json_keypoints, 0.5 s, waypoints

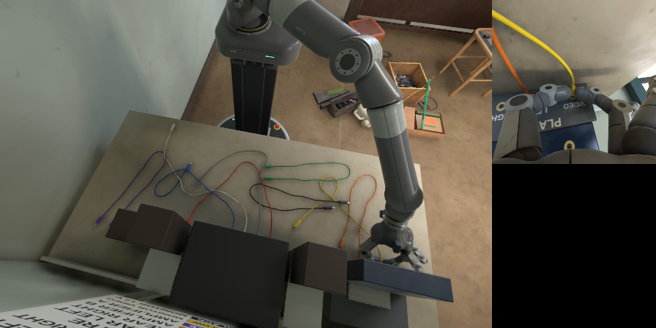R 687 596 30, 57 19 -80, -3 98 21, 4, tips 0 -17 158, 30 126 155, 0 10 161, -30 117 164. Base. Camera 817 158 863, -42 -10 -90, -22 98 0
{"arm": {"points": [618.7, 574.1, 125.9, 687.7, 584.6, 27.5, 686.9, 608.2, 32.4], "thumb": [0.0, -17.1, 158.5], "index": [30.3, 125.9, 155.1], "middle": [0.0, 10.3, 160.7], "ring": [-30.3, 117.0, 163.6]}, "base": [0.0, 0.0, 0.000]}

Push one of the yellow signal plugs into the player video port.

{"arm": {"points": [629.4, 572.0, 126.4, 698.6, 586.9, 28.9, 697.3, 606.4, 33.1], "thumb": [0.0, -9.1, 153.6], "index": [30.3, 126.0, 155.0], "middle": [0.0, -0.8, 153.8], "ring": [-30.3, 122.9, 158.3]}}
